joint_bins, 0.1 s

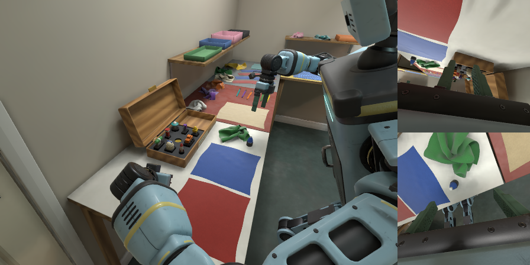R joints 75 85 -46 132 96 -86 62, 354 -348 964, 5 18 -98, -28 -94 -18, 110. L joints 87 48 -68 82 112 -60 120, 581 193 890, 12 -72 -68, 99 17 -1, 33. Torso joints 423. Base. Camera 306 574 1374, 31 -78 -55, -92 -38 3

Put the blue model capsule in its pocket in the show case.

142 119 111 128 122 126 130 255 128 128 128 128 128 128 128 77 128 128 128 128
